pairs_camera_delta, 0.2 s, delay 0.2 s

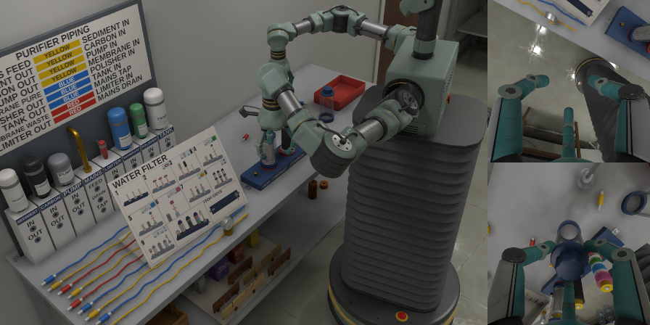R 142 -289 2068, 6 79 61, 84 29 -46, 51, tips 0 -32 146, 30 18 146, -29 17 146. L 91 -41 1525, 6 79 61, -23 -58 78, 69, tips 0 43 147, 37 -21 147, -37 -21 147. Base. Camera 2017, -6 -79 -60

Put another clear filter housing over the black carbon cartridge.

R: position x=-61 y=-14 z=-67 rotation rx=-2.5 ry=-30.7 rz=-23.8 grip=-15 thumb thumb_x=+0 thumb_y=+22 thumb_z=-8 index index_x=-26 index_y=-17 index_z=-12 middle middle_x=+26 middle_y=-16 middle_z=-13 | L: position x=-1 y=+1 z=+0 grip=+1 thumb thumb_x=+0 thumb_y=+0 thumb_z=+0 index index_x=+0 index_y=+0 index_z=+0 middle middle_x=+0 middle_y=+0 middle_z=+0 | base forward=+0 left=+0 turn_left=+0.0
